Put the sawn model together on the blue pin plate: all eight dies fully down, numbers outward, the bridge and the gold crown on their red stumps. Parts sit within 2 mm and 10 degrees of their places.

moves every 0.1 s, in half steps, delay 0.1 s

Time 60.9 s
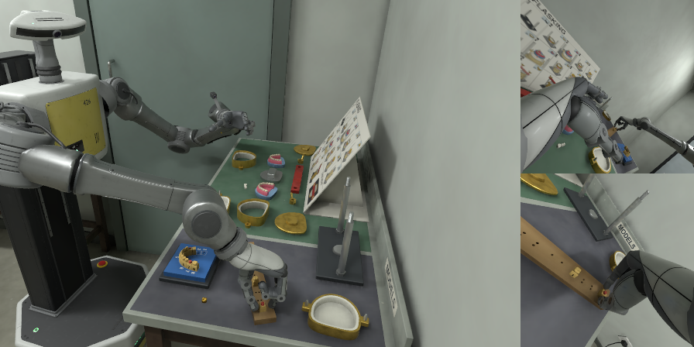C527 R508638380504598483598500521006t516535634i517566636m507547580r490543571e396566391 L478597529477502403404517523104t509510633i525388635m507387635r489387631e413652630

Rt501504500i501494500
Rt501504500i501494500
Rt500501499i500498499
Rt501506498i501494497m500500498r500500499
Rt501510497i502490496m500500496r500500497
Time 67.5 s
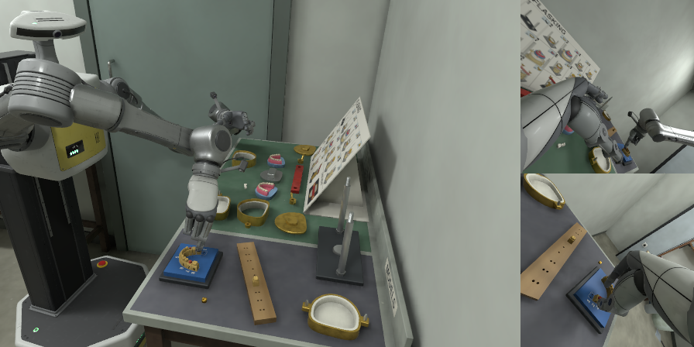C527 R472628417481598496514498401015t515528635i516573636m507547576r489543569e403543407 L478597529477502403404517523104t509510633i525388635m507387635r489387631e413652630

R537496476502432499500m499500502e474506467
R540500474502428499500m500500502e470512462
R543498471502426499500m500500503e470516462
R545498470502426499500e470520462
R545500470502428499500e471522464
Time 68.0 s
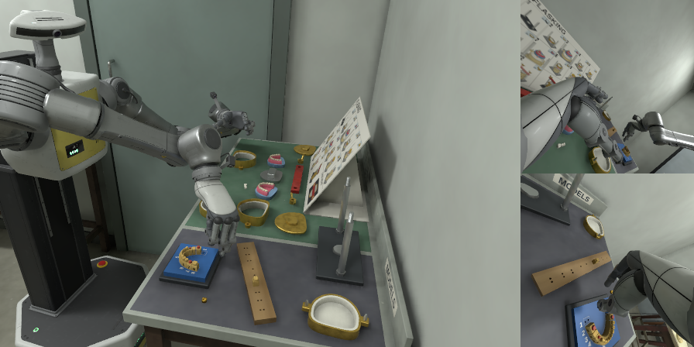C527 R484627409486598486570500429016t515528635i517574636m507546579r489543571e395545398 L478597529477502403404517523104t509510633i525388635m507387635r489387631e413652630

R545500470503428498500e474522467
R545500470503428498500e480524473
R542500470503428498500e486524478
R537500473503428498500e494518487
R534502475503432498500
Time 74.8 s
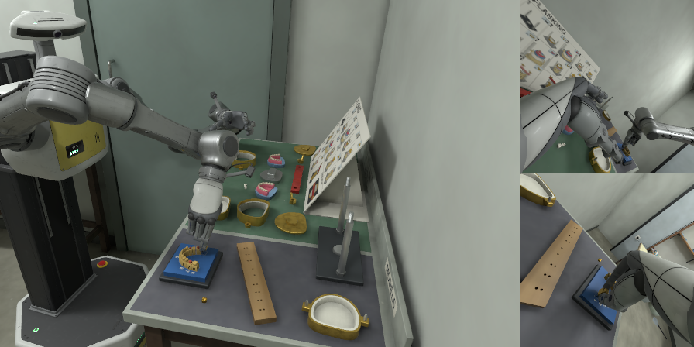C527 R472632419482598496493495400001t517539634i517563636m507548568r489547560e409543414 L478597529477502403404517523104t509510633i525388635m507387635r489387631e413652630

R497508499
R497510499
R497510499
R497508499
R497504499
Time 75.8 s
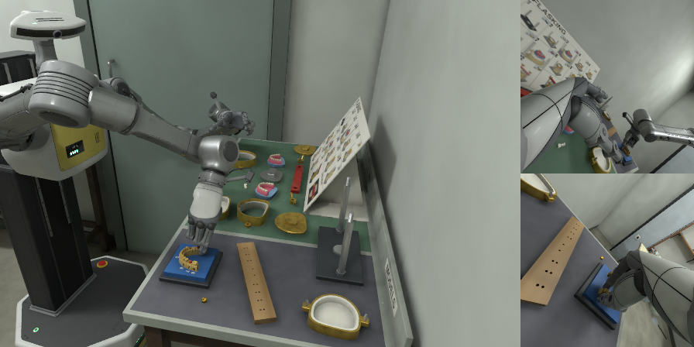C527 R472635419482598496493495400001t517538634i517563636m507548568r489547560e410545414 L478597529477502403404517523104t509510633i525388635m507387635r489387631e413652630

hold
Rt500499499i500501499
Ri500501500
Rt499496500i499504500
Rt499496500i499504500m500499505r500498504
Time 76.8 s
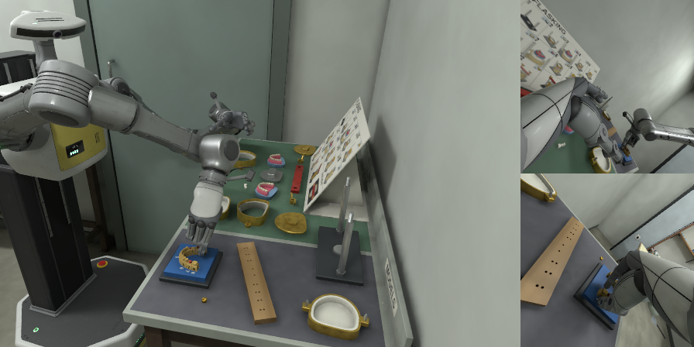C527 R472633419481598496493495400009t516533634i516569636m507547575r489544568e409544414 L478597529477502403404517523104t509510633i525388635m507387635r489387631e413652630

R497462499m500500502
R499478498m500500502
R497492499m500500502
Rm499500502
Rm499500502
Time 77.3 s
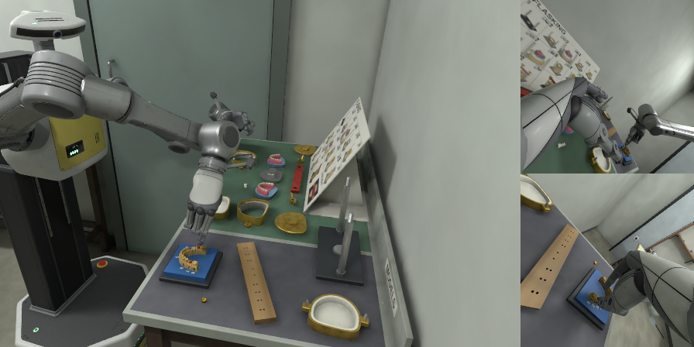C527 R472626419481598496493495400009t516532634i516569636m507547578r489543571e407541414 L478597529477502403404517523104t509510633i525388635m507387635r489387631e413652630

Rm500500502
hold
Rt500499501i500502501
Rt498490502i499513502
Rt496475503i499528502
Rt494466500i499533499
Rt495468497i501530497
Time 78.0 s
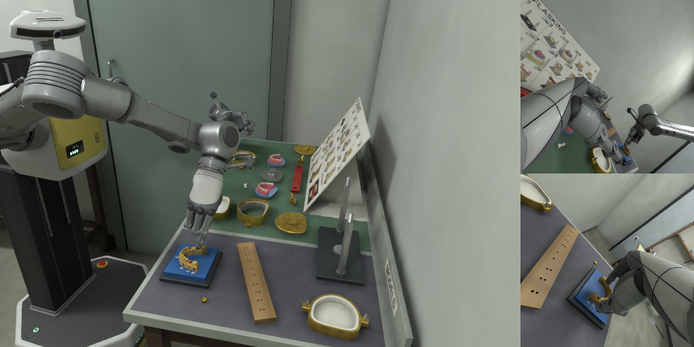C527 R472626419481598496493495400035t513516637i515589638m507547580r489543571e407541414 L478597529477502403404517523104t509510633i525388635m507387635r489387631e413652630

Rt497480496
Ri501509498
hold
hold
hold
R502498513500492500500t501505500i500496501 L501500502
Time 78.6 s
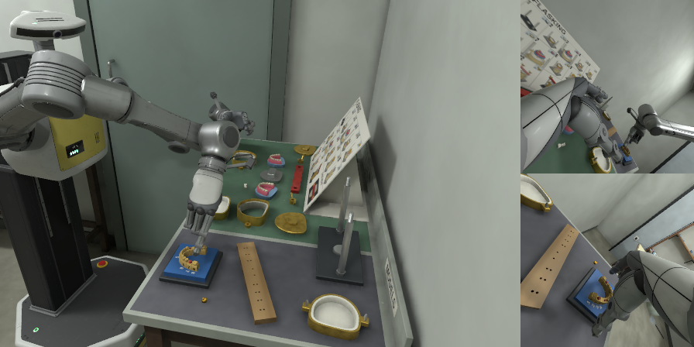C527 R472626419481598496493495400073t509490633i516613634m507547580r489543571e407541414 L478597529477502403404517523104t509510633i525388635m507387635r489387631e413652630

R505500530502484499500t501508500i500493501e510496515 L506502506500498500500
R507500548502476499500t502510500i500490501 L510502508501496502500
R511498560503468498500t502510500i500490500 L512504511501496502500
R513498571505462497500t502511499i500490500 L516506513501496502500
R514500577505458497500t502511496i500490497 L519506514502494503500
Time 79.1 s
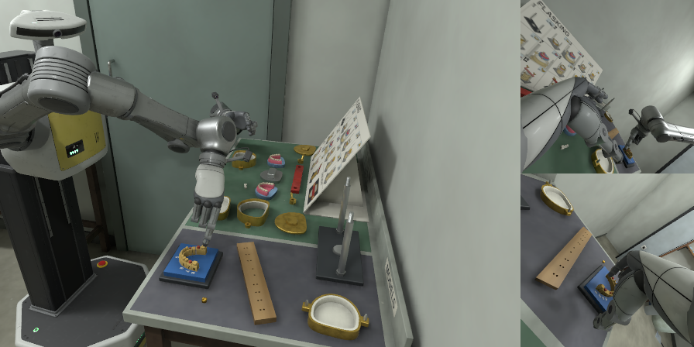C527 R474626430482598494514497401054t511503634i517600635m507547580r489543571e409539418 L481599531479502402404516521104t509510633i525388635m507387635r489387631e412652631

R515502581505456497500t503511492i500490493e512496521 L522508515502494503500
R514502579507458496500t503510490i500490491e512498521 L524510518502494503500
R514500579508458497500t502510492i500490491e512502518 L526510521502492503500
R516500578506458498500t502510496i500490495e511504517 L526510521502492503500
R516500578507458496500i501490498e514506517 L526510521502492503500
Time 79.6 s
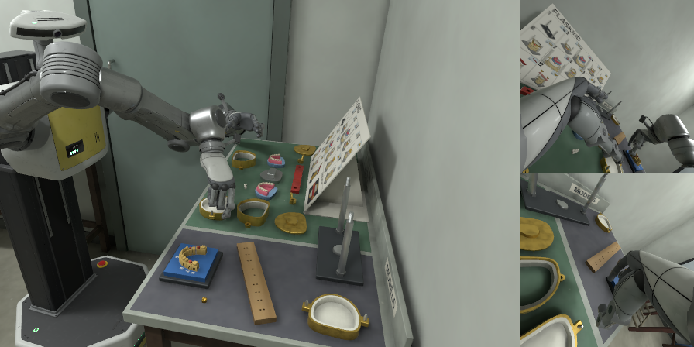C527 R479627450487599493548500412031t514518623i517585626m507547580r489543571e411538422 L487601536484503401402513516104t509510633i525388635m507387635r489387631e412651632

R514502579507456496500i501490500e513508516 L525510524502492503500
R513500578507456496500i501494500e513510516 L525508524502492503500
R514502577508458497500t500503500i500494499e514514515 L525510524503492505500
R516502578508458497500t500504500i500497499e515514516 L523510523503492505500
R516500578507456496500e515514516 L524510525502492503500
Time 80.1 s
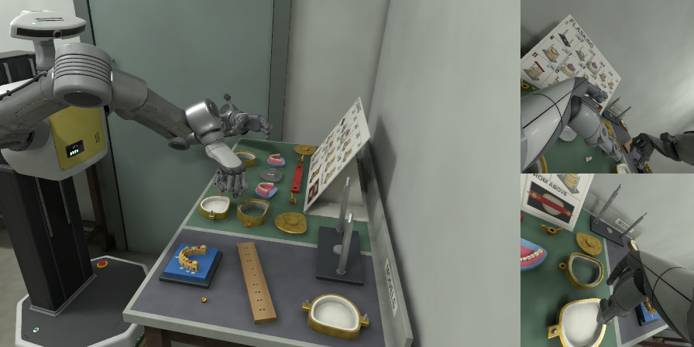C527 R483627471492599493579502438017t516526622i518572624m507547580r489543571e414539427 L495604542491504401401509510104t509510633i525388635m507387635r489387631e412649634

R516500578505456497500t501505500i500499500 L524510525502492503500
R514500577505458497500t500502499i500497499 L524510525502492503500
R514502577508458497500t500501500i500499500 L522510526502492503500
R516502576508458497500t500501500i500499500e515520516 L520508527502492503500
R515502569507456496500i500501500e514520515 L518508524502492503500
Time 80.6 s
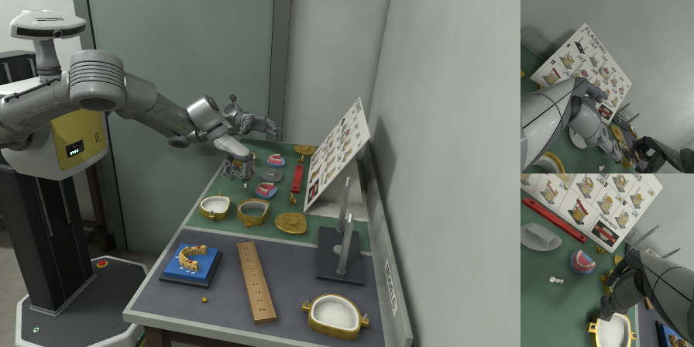C527 R489628495497600496598502478011t516530622i518569623m507547580r489543571e419544433 L503608550498506400400504502104t509510633i525388635m507387635r489387631e411648637

R513502563507456496500i500501500e514522510 L516508521501494502500
R511510557508464497500e515526512 L515506519501494502500
R510520548505476497500 L513504516501494502500
R506536532503488498500 L509504513501496502500
R503546515 L507502510501498502500
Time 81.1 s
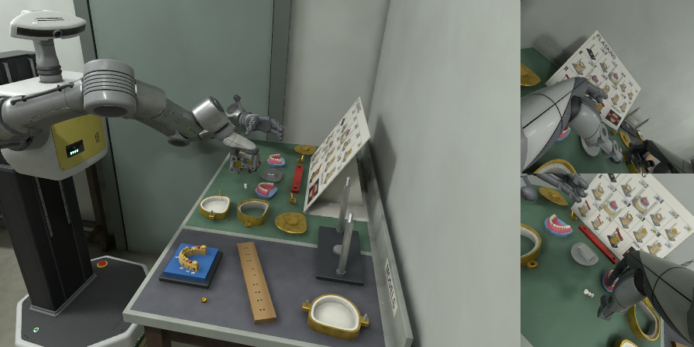C527 R492631510500600499600500509010t517531622i518570623m507547580r489543571e422548437 L508611556503507400400502497104t509510633i525388635m507387635r489387631e410647638

R499542503 L504500507501498502500
R498528497 L502498503
R498512497 L499498503500498500500
hold
R497498499
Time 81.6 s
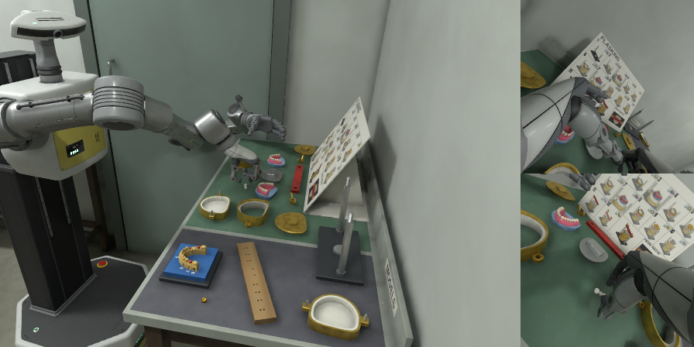C527 R493640512500600500599500510010t517531622i518570623m507547580r489543571e425555437 L509611558505508400400501495104t509510633i525388635m507387635r489387631e410646639

hold
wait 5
L495496496
R498498497 L495494496
hold
hold
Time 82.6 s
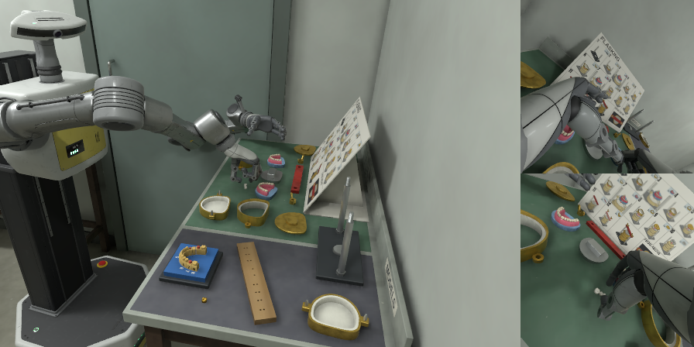C527 R493640512500600500599500510010t517531622i518570623m507547580r489543571e425555437 L509611558505508400400501495104t509510633i525388635m507387635r489387631e410646639

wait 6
R499508498500502500500
R499518498502504499500
R497520499
R496518498
R497512499499500498500
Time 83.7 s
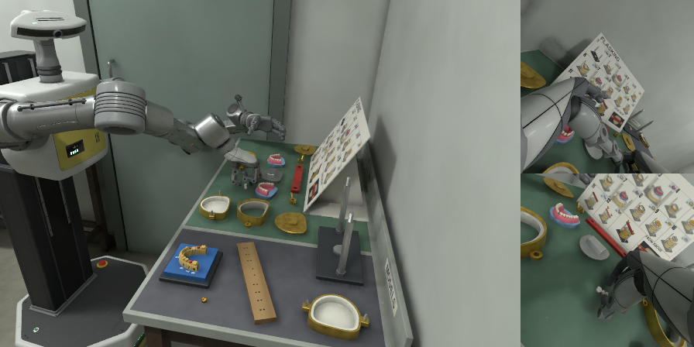C527 R493643512501600500600499508010t517531622i518570623m507547580r489543571e426558437 L509611558505508400400501495104t509510633i525388635m507387635r489387631e410646639

R497506499
R497502499
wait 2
Rt500503500i500497500
R496502498499500498500t501505500i500496500
Re502500506
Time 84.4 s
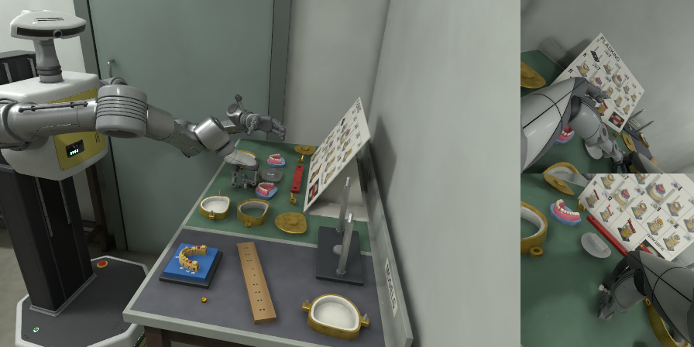C527 R493645512501600500600499508009t517533622i518569623m507547580r489543571e426560437 L509611558505508400400501495104t509510633i525388635m507387635r489387631e410646639

R496502498501500497500t501504501i501496501
Rt501504501i501496501
R499502498502500499500t501504500
Rt501505500i500495500
Rt501505500i500495500
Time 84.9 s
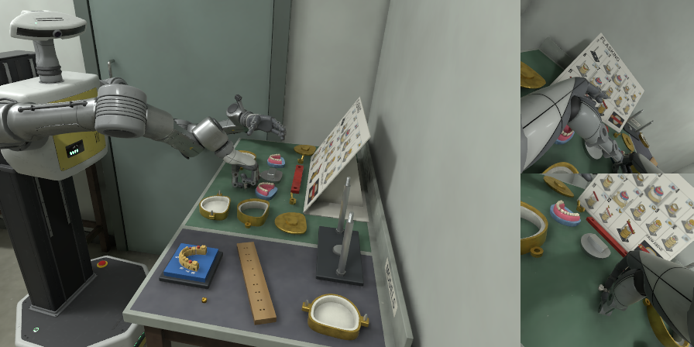C527 R493645512503600500600497508000t518539622i519563624m507547580r489543571e426560437 L509611558505508400400501495104t509510633i525388635m507387635r489387631e410646639

Rt501505500
Rt500501500i500499500
Rt500503498i500497498m500500498r500500499
Rt500503498m500500496r500500497
R496502498t500504499i501496499
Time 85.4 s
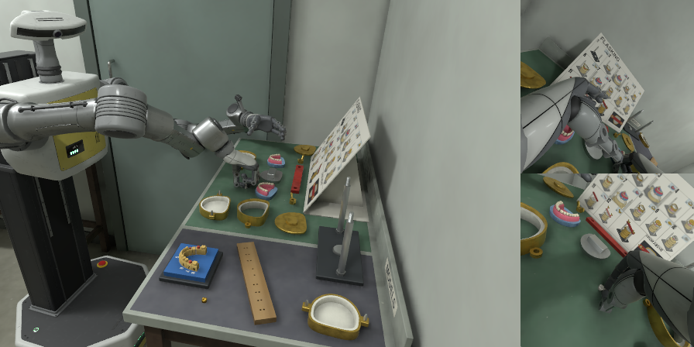C527 R493645512503600500600497508000t518542622i519561623m507547579r489543571e426560437 L509611558505508400400501495104t509510633i525388635m507387635r489387631e410646639

Rt500504499m500500496r500500497
R496498498t500504499m500500497r500500497
R496482498
R498460497t500503499m500501497r500501497
R496432486e484450494
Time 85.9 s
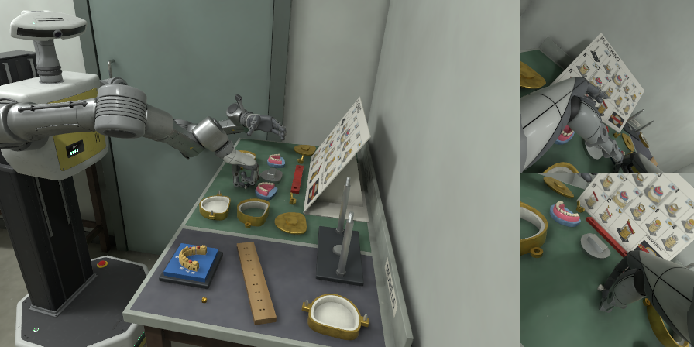C527 R493644512503600500600497508000t518543622i519561624m507547574r489543566e426559437 L509611558505508400400501495104t509510633i525388635m507387635r489387631e410646639

R487420470499504498500
R479440439500524500500
R471470409500546500500
R467490388500554500500e473482455
R464498380498554501500e469480453
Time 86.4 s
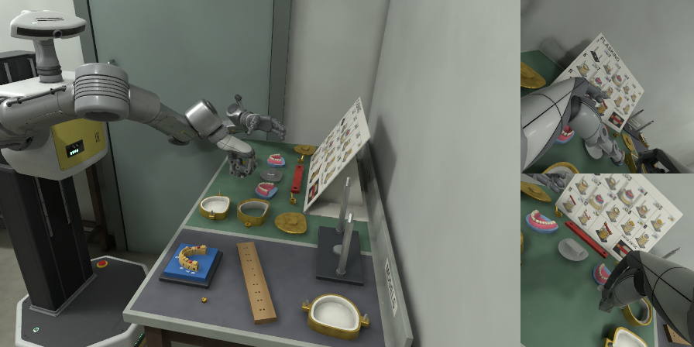C527 R489629500504600500600496491000t518542622i519561624m507548572r489544564e419548429 L509611558505507400400501495104t509510633i525388635m507387635r489387631e410646639

R462500377498554501500e469486453
R462500377498554501500e466488453
R462500377498554501500e466492453
R464500376498554501500e466494455
R463500374498556501500e464496456
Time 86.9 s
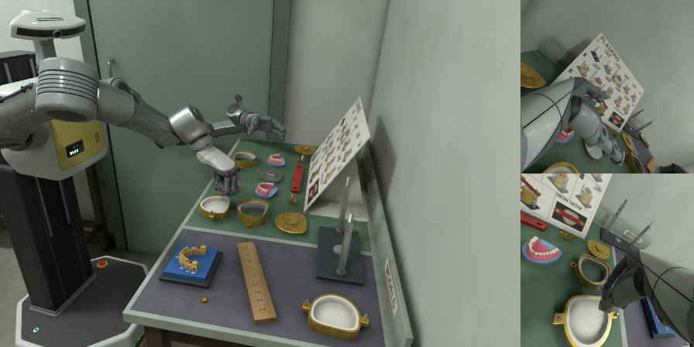C527 R479629465503600498581496441000t518542622i519561624m507548572r489544564e407543412 L509611558505507400400501495104t509510633i525388635m507387635r489387631e410646639

R461500375498556501500e464500456
R461500375498554501500e464498459
R463500378498554501500e466500463
R466500386498556501500e472502473
R470502400498554501500e482506480
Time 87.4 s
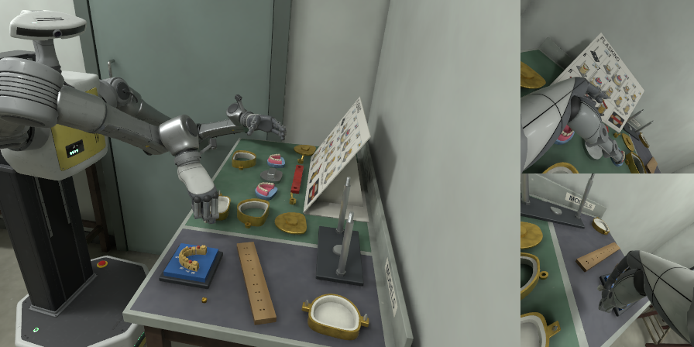C527 R470629432502600498542497410000t518542622i519561624m507548572r489544564e397542401 L509611557505508400400501495104t509510633i525388635m507387635r489387631e410646639

R478508426498534501500t500504499i500496498r500501499e486508483
R485514452498514501500 L497498499
R491510475
R496504491
hold
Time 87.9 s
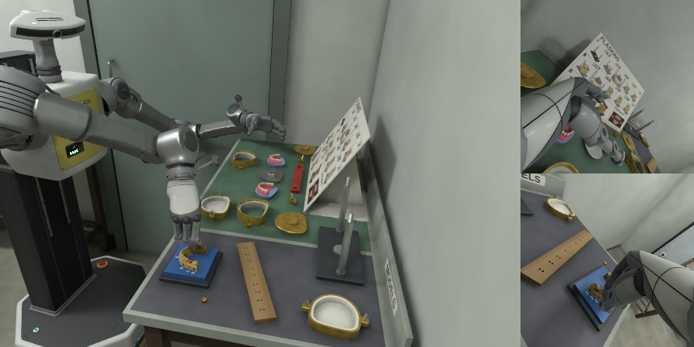C527 R466631418501600497523497403000t518543622i519560624m507548572r489545563e393544397 L509611557505508400400501495104t509510633i525388635m507387635r489387631e410646639

hold
R497498499
hold
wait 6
R494500499501502497500
R494502499501504494500
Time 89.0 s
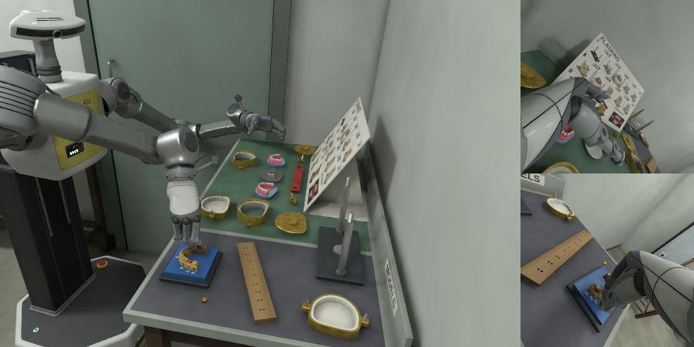C527 R465632418501600497522496403000t518543623i519560624m507548572r489545563e393544397 L509611558505508400400501495104t509510633i525388635m507387635r489387631e410646639

R496502501
R497504499
R499508498
R499510498
R497508499
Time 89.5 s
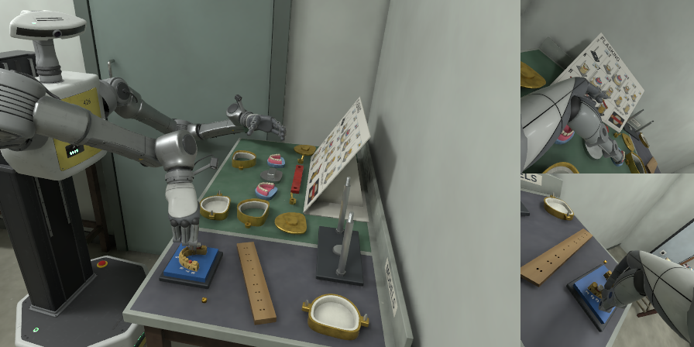C527 R465634418503600497521496402000t518543623i519560624m507548572r489545563e394545396 L509611558505508400400501495104t509510633i525388635m507387635r489387631e410646639

R497504499
R497502499
hold
hold
Rt500503499
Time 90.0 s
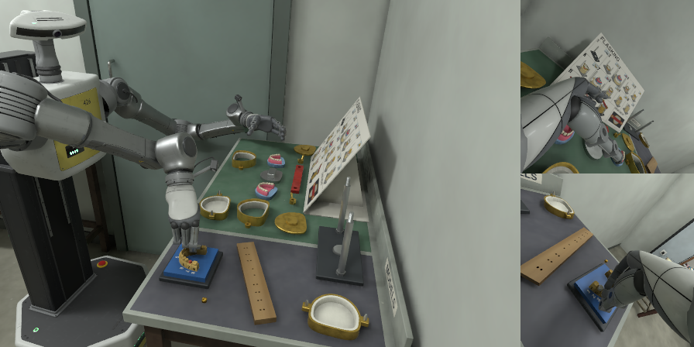C527 R465635418503600497521496402000t518543623i519560624m507548572r489545563e394546396 L509611558505508400400501495104t509510633i525388635m507387635r489387631e410646639

Rt500502499i500498499
R497498499499500503500t500499500i500501500
hold
Rt500499500i500501500
Rt500499500i500501500
Rt500498500i500502500
Rt499494500i499505500m500500501r500500501
Rt499493500i499505500m500499504r500499504
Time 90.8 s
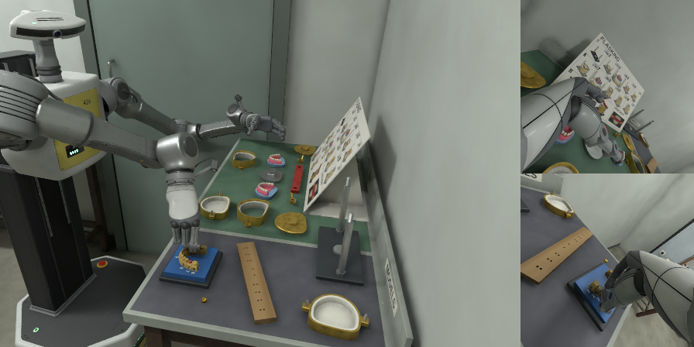C527 R465634418502600497521496402000t518541623i519563624m507548572r489545563e394545397 L509611558505508400400501495104t509510633i525388635m507387635r489387631e410646639

Rm500499506r500499506
Rm499500506
R499494498m499500502r500499504
R502476492t500498500i500502500m500500502
R504462481500494500500m500500502
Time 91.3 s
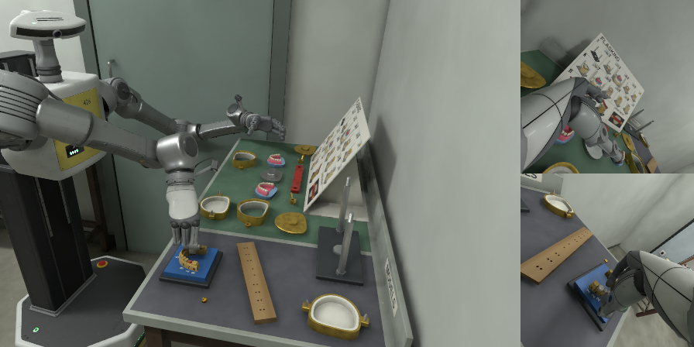C527 R465634418502600497521496402007t517534623i518568624m507547578r489544570e394545397 L509611558505508400400501495104t509510633i525388635m507387635r489387631e410646639

R510470460500474500500r500500501
R518484440501454502500e448504460
R523496422504442502500e438512452
R527498413504436502500e435518452
R527502413503432501500e437522455
